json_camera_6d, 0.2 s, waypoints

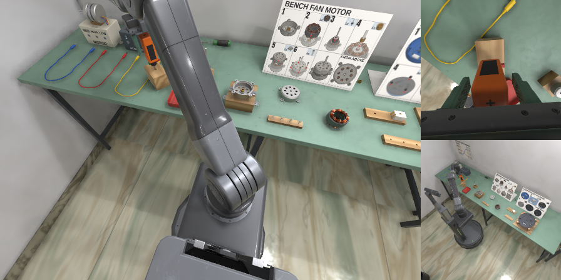R -251 -379 732, 1 52 85, 82 -49 29, 69. Base. Camera 1432, 0 -52 -86
{"arm": {"position": [-0.251, -0.379, 0.732], "rotation": [-0.571, -0.699, 0.431, 0.821, -0.490, 0.294], "gripper": 0.069}, "base": [0.000, 0.000, 0.000]}

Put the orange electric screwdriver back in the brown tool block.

{"arm": {"position": [-0.251, -0.379, 0.732], "rotation": [-0.564, -0.702, 0.436, 0.826, -0.483, 0.290], "gripper": 0.075}, "base": [0.000, 0.001, 0.000]}
